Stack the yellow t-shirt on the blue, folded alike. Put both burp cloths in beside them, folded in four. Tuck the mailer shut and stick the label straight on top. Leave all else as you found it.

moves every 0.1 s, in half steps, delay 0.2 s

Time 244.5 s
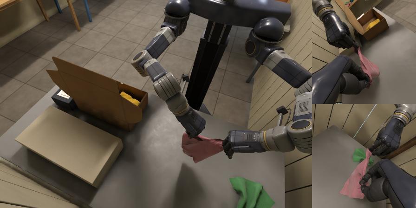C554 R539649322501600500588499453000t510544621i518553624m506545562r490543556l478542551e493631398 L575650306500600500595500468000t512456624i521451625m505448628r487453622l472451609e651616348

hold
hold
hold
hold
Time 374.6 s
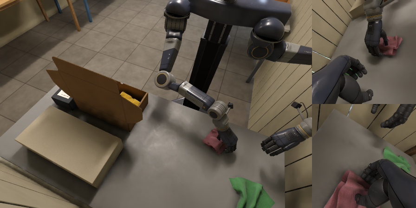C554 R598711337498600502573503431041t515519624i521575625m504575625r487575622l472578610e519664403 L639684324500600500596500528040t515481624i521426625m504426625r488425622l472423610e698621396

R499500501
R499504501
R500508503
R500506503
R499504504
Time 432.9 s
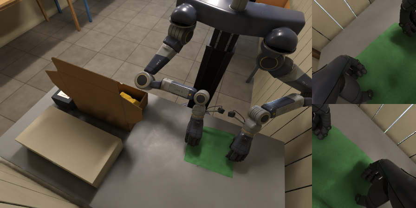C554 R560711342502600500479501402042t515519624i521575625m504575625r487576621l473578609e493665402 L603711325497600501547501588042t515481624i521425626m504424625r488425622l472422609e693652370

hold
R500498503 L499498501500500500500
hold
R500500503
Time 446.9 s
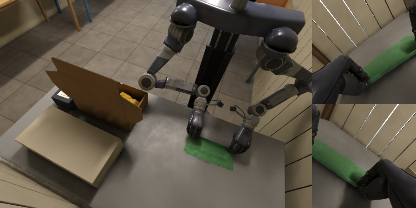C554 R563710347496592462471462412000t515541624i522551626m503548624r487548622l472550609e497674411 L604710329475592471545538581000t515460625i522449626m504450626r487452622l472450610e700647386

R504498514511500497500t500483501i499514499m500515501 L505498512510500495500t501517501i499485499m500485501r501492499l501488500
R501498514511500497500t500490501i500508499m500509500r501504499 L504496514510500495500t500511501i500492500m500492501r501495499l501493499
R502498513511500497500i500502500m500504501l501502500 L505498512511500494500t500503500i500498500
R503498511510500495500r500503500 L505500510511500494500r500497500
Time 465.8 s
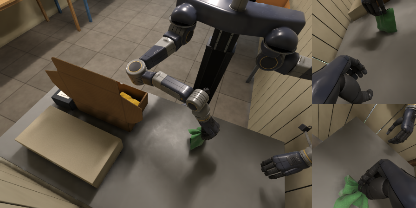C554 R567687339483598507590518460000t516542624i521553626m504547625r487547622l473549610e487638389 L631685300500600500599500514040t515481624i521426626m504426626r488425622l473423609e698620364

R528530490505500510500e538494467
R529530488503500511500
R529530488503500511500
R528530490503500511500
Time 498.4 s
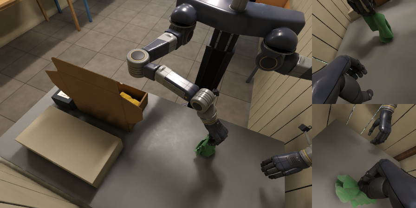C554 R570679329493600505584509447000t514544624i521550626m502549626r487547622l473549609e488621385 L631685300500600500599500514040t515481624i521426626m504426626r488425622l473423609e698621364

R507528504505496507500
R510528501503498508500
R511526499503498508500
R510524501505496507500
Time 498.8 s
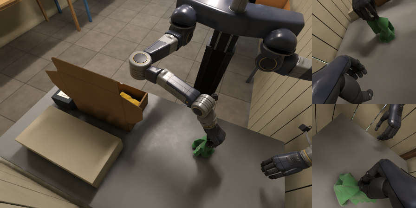C554 R570685330488599508585514450000t514544624i521550626m502549626r487547622l473549609e491623382 L631685300500600500599500514040t515481624i521426626m504426626r488425622l473423609e698621364

R510526501505496507500
R516526501503498508500
R523522499503498508500e538500478
R525520499503498508500e541500478
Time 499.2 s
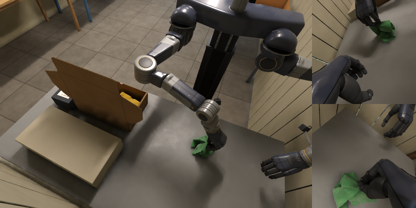C554 R573691329481598511585522452000t514545623i521550625m502549626r487547622l473549609e497625378 L631685300500600500599500514040t515481624i521426626m504426626r488425622l473423609e698621364

R525522499503498508500e540502479
R524524500505498507500e537508482
R524518497505498507500
R524520500503498508500
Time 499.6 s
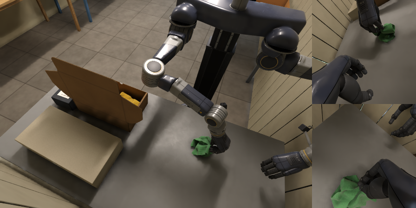C554 R578696328475596513584528454000t514545623i521550625m502549626r487547622l473549609e506625374 L631685300500600500599500514040t515481624i521426626m504426626r488425622l473423609e698620364

R524522500503496508500
R528520498503496505500
R532520497502498504500
R532520497500498506500
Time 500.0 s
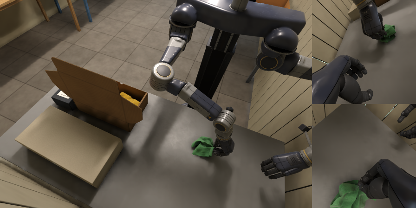C554 R585701328469594516583535458000t513545623i521550625m502549626r487547622l473549609e515627371 L631685300500600500599500514040t515481624i521426626m504426626r488425622l473423609e698620364

R531520498502496507500
R533518500503496505500
R531518498502498504500
R523514499e537502495
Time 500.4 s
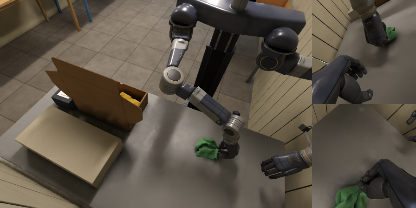C554 R592706327464592518583540460000t513545623i521550625m502549626r487547622l473549609e526630369 L631685300500600500599500514040t515481624i521426626m504426626r488425622l473423609e698620364

R516508501
R513506501
R511506499
R507502501
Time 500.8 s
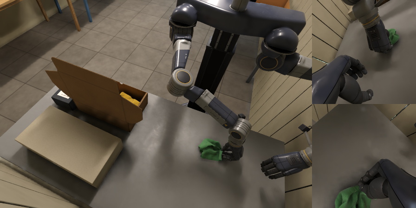C554 R596708326463591518582541461000t513545623i521549625m502549626r487547622l473549609e531631368 L631685300500600500599500514040t515481624i521426626m504426626r488425622l473423609e698620364

hold
hold
hold
R500500500497500495500t506529484i498482491m503490494r500501500l499502500
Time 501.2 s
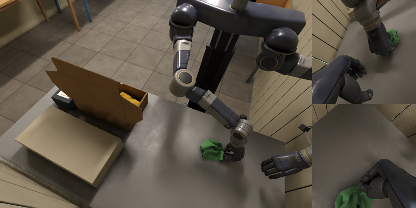C554 R597709326463591518582541461000t513545623i521549625m502549626r487547622l473549609e532631368 L631685300500600500599500514040t515481624i521426626m504426626r488425622l473423609e698620364

R503500500495500490500t503511494i499495497m501500497r500508500l498508501
R503498503495500488500t502491500i500509501m501511500r500514500l498518501
R503498503494500486500t501483502i500513501m501512500r500515500l500514500
R503498500494500486500t501480503i500512501m501514500r500510500l501507499
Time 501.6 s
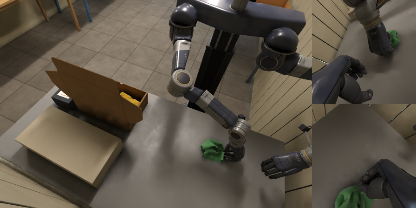C554 R598709325470594514585533459000t514542622i521555626m503556626r487558622l471561611e529632369 L631685300500600500599500514040t515481624i521426626m504426626r488425622l473423609e698620364

R506498500495500488500t500489501i500508499m501508499r500506500l502504499
R506498500495500490500t500497500m500503500
R506500500495500490500r500501500
R506500500495500490500
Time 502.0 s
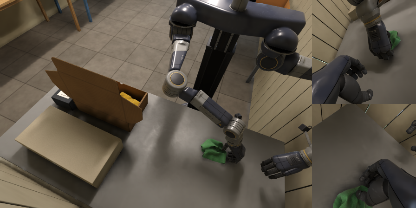C554 R600709325478597511588524458023t515528625i521565625m504566625r487566622l473567609e525634370 L631685300500600500599500514040t515481624i521426626m504426626r488425622l473423609e698620364

R504498501495500490500
R504498501494500489500
R504498498495500490500
R503500500497500495500
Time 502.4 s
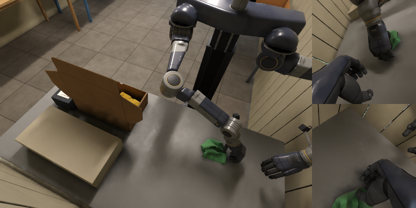C554 R602710324486599507589516457023t515528625i521565625m504566626r487566622l473568609e521636371 L631685300500600500599500514040t515481624i521426626m504426626r488425622l473423609e698620364

R500500503
hold
hold
R494466500495500493500t500497500i500504501m500504500r500504500l500504500e480484501
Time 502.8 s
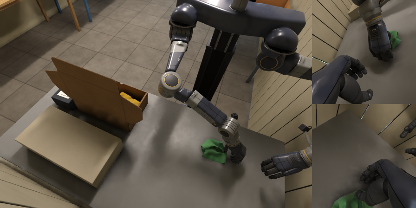C554 R602710324488599506589514457023t515528625i521565625m504566626r487566622l473568609e521637371 L631685300500600500599500514040t515481624i521426626m504426626r488425622l473423609e698620364

R489436501494500486500e458472505
R469440505495502490500t500497500i500503500e451478510
R449460508497506495500e446488516
R441466506498506496500e440490522
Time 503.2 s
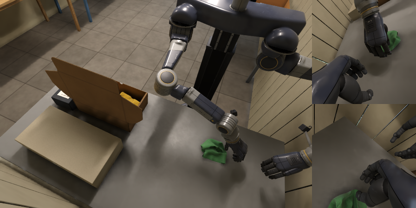C554 R599700324494600503590507456029t515525625i521569626m504569626r487570622l473571609e513633372 L631685300500600500599500514040t515481624i521426626m504426626r488425622l473423609e698620364

R441468506498506496500e443492524
R441468506498508496500e443486527
R441468506498508496500
R440468508498506496500
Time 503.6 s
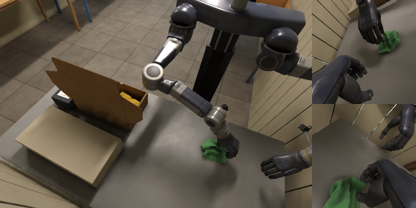C554 R584692324498600501587502451030t515524625i521569625m504570626r487570622l473571609e499630378 L631685300500600500599500514040t515481624i521426626m504426626r488425622l473423609e698620364

R445470507498506496500
R466482505
hold
hold
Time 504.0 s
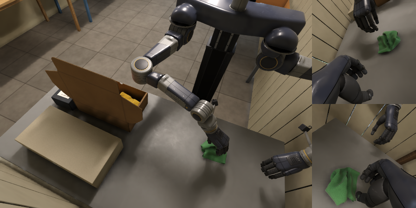C554 R575687325500600500585500448030t515524625i521569625m504570626r487570622l473571609e490629384 L631685300500600500599500514040t515481624i521426626m504426626r488425622l473423609e698620364

hold
R470496519500502500500e474490520 L474502511499508499500t500495500i500505500m500505500r500505500l500505500
R440494534500506500500 L447508520499516499500t500494500i500506500r500506500l500506500
R429494541500508500500 L436510523500520500500i500506500m500505500r500506500l500506500
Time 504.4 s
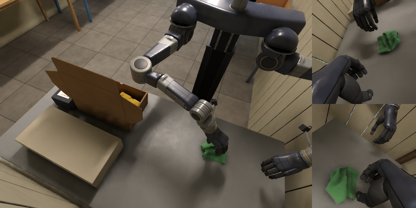C554 R573687326500600500585500447030t515524625i521569625m504570626r487570622l473572609e488628385 L629685300500600500599500512038t515480624i521427626m504427626r488426622l472424609e698620363

R431494541500508500500 L439508523500520500500i500502500m500501500e478504467
R434494538500508500500 L442508523500518500500t501490498i500506499m500503499
R435494536501508501500e456492558 L443510522500518500500t500499500i500502500m500501500
R436494539501508501500e459488560 L443512522500520500500t500494499i500504499m500503499
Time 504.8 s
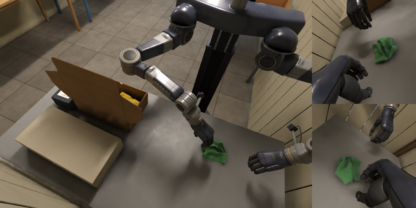C554 R556686336500600500581500441030t515524625i521569625m504570626r487570622l473572609e476627398 L614688305500600500600500496022t516470623i521435625m504433625r488432622l472430609e693622356

R437492537500508500500 L440512522500520500500t499504501i500498500m500499500
R448496528500506500500 L438516525499518501500m500499500
R463500520500506500500 L435520528499516501500e464514465
R470502519501506501500 L435524528501516501500e458512463
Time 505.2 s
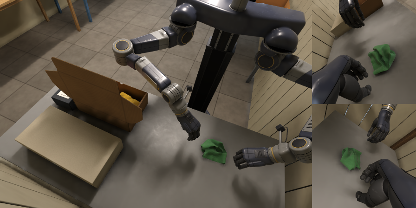C554 R544685342500600500578500437030t515524625i521569625m504570626r487570622l473572609e468626411 L602691309500600500598500482024t515472624i521434625m504433625r488432622l472430609e686625349

R471502517501506501500 L435524525501516501500e457514464
R471502517500504500500 L435524525499516501500e453520466
R470502519500504500500 L435524528499518501500e453520469
R470502519500506500500 L435522528500518503500e447522469
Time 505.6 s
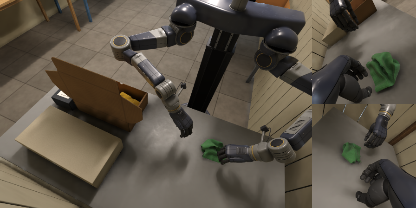C554 R537686346500600500575500434030t515524625i521569625m504570626r487570622l473572609e465626419 L586697316499600500595501469026t515474624i521433625m504432625r488432622l472430609e677628341

R474502517500506500500 L439524526500514503500e450524474
R485500511 L463522515500508503500e464520484
L489520506
L501520501
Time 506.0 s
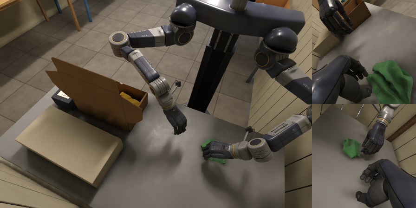C554 R532686348500600500573500431030t515524625i521569625m504570626r487570622l473572609e463626425 L575702319498600501592502460026t515474624i521433625m504432625r488432622l472430609e667632335

L503520500
L501520501
L500520503
L499520504
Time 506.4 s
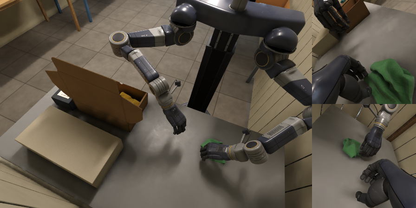C554 R532686348500600500573500431030t515524625i521569625m504570626r487570622l473572609e463626425 L575708319498600501592503460026t515474624i521433625m504432625r488432622l472430609e667635336

L500518503
L501510501
hold
hold
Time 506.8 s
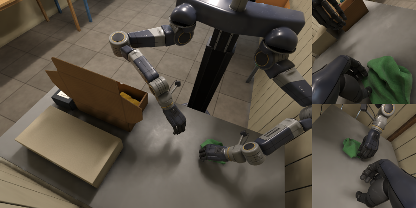C554 R532686348500600500573500431030t515524625i521569625m504570626r487570622l473572609e463626425 L575711320498600501592503460026t515474624i521433625m504432625r488432622l472430609e666638336

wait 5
L500500500499502499500t500495500i500504500m500504500r500506500l500505500
hold
L500500500500500500500t500495500i500504500m500505500r500506500l500505500
Lt500496500i500504500m500505500r500506500l500504500
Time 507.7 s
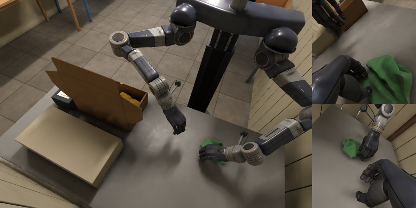C554 R532686348500600500573500431030t515524625i521569625m504570626r487570622l473572609e463626425 L575711319498600501591502459018t515470624i521437625m504436625r488438622l472434609e666638336

Lt500496500i500504500m500505500r500506500l500504500
L500498503t500495500i500505500m500505500r500506500l500504500
Lt500495500i500505500m500505500r500506500l500504500
Lt500495500i500505500m500505500r500506499l500504500
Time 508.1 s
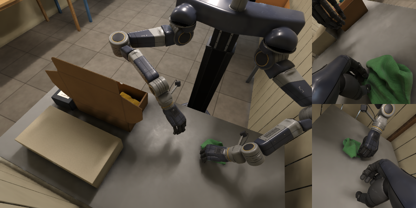C554 R532686348500600500573500431030t515524625i521569625m504570626r487570622l473572609e463626425 L575711319498600501592502460008t515465625i521442625m504442625r488445622l472439609e666638336

Lt500495500i500505500m500505500r500506499l500504500
Lt500495500i500506500m500505500r500505500l500504500
Lt500494500i500506500m500505500l500505500
Lt500493500i500507499m500505500l500505500
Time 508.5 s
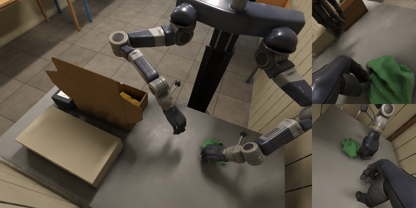C554 R532686348500600500573500431030t515524625i521569625m504570626r487570622l473572609e463626425 L575711319498600501592502460000t515460625i521446626m504448625r487452622l472445609e666638336

Lt500493499i500507498m500504500l500505500
Lt502484494i499511496m500504498
Lt504468487i497519492m501509496l501502500
Lt506459479i496524488m501511494
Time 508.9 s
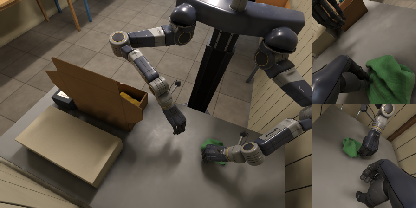C554 R532686348500600500573500431030t515524625i521569625m504570626r487570622l473572609e463626425 L575711319498600501592502460000t514458626i522448626m504452626r487453622l472450609e666638336

hold
Lm500513492
Lm499514492
hold
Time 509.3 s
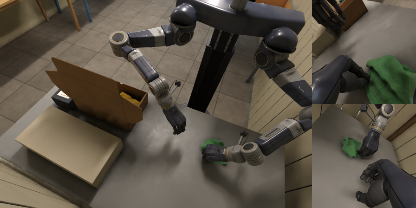C554 R532686348500600500573500431030t515524625i521569625m504570626r487570622l473572609e463626425 L575711319498600501592502460000t514451624i522452625m505450627r487453622l473451609e666638336

hold
hold
L504490501
L506480500499500499500
L507476498e500480494
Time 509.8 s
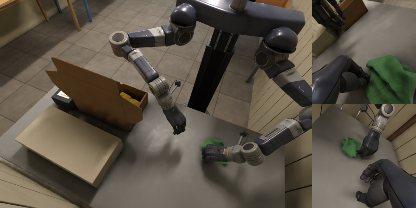C554 R532686348500600500573500431030t515524625i521569625m504570626r487570622l473572609e463626425 L575710319498600501591502460000t513451624i522452625m504450627r487453622l473451609e666638336

L507476498500500497500
L507476498
L506476500499500499500
L504486501
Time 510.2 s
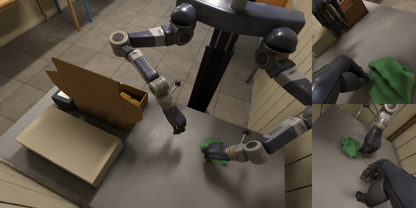C554 R532686348500600500573500431030t515524625i521569625m504570626r487570622l473572609e463626425 L577705318500600500592500460000t513451624i522452625m504450627r487453622l473451609e667633335

hold
Lt502506501i499498501m500499499r500496500l500496500
Lt501506500i500497501m499499499
Lt500505500
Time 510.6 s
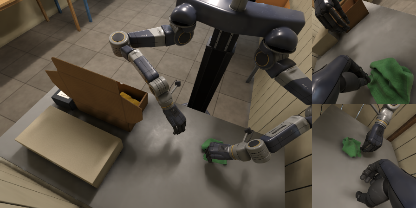C554 R532686348500600500573500431030t515524625i521569625m504570626r487570622l473572609e463626425 L577704318500600500592500460000t513454624i522449626m504449626r488451622l473449609e668632335

Lm499499500
Lt501500499m499500500
Li500501500
hold
Lt501497499i500502499
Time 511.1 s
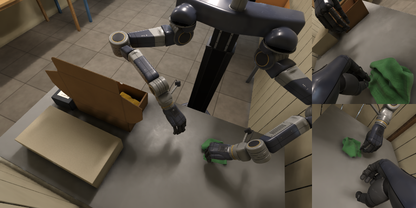C554 R532686348500600500573500431030t515524625i521569625m504570626r487570622l473572609e463626425 L577704318500600500592500460000t513456623i522449626m502449626r487449622l473447609e667632335

L500500503500498500500t501498500i500501500
L499502501500492500500t501505500i501495501m501495500r500494500l499494501
L499506501501484501500t501517501i501485501m500487501r500486501l499487501
L499508501501482501500t501523501i501480501m500483501r500483500l499484500
L499510501500482503500i500487499m501488499r500489499l500486499e506498503
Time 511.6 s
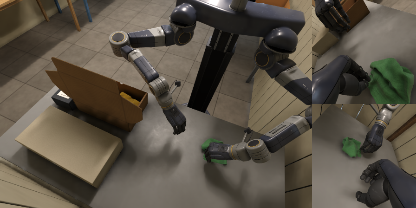C554 R532686348500600500573500431030t515524625i521569625m504570626r487570622l473572609e463626425 L577704318500600500593500464000t513458623i523447626m503446626r487445622l472443610e668633336

L497510500500482503500i498491499m501490499r500491499l501492499e506496503
L497508500500484500500l501495500e501500501
L499512501500490500500m500497500e499508501
R501500501 L500516503t501500501e499510501
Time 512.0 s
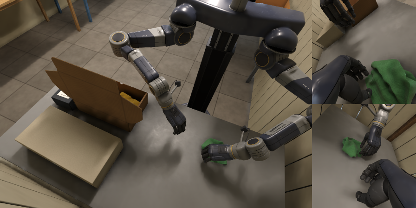C554 R532686348500600500573500431030t515524625i521569625m504570626r487570622l473572609e463626425 L576707318499600501598502478036t514479624i522428626m504428626r487428621l473426609e670632337

L501518501
L501516501t501499500
hold
L500500503
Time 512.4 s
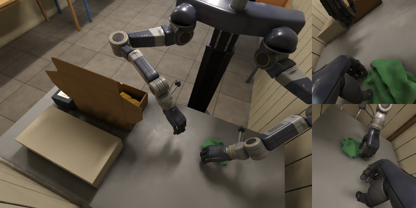C554 R532686348500600500573500431030t515524625i521569625m504570626r487570622l473572609e463626425 L576710318498600501598502480037t515479625i522427626m504428625r487427621l473425609e669635337

hold
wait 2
L501500501
L501504501
hold
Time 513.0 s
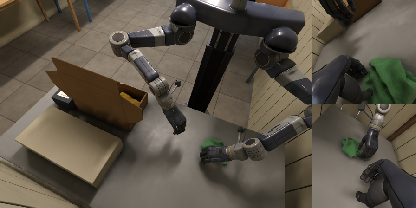C554 R532686348500600500573500431030t515524625i521569625m504570626r487570622l473572609e463626425 L576711318498600501598502480036t515478624i522427626m504428625r487427621l473425609e669635337

L500502503
hold
hold
L500502500
